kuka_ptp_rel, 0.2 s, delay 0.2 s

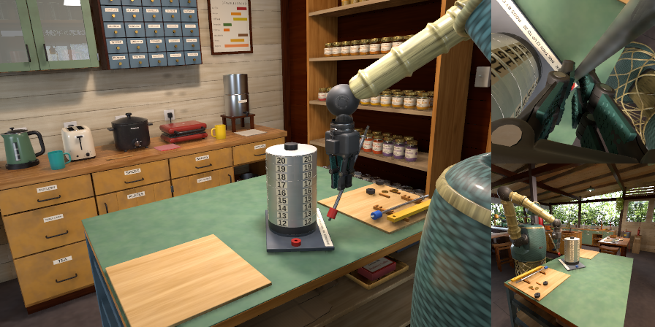R joints 157 19 35 119 -35 -57 129, 580 -71 181, 0 -1 -100, -98 -20 0, 9. Torso joints 537. Camera -212 561 529, 88 -38 -27, -41 -91 -6

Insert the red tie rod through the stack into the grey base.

PTP_REL {A1 0.48, A2 -8.24, A3 2.28, A4 -3.14, A5 0.28, A6 -3.79, A7 3.16}
GRIP(0.4)
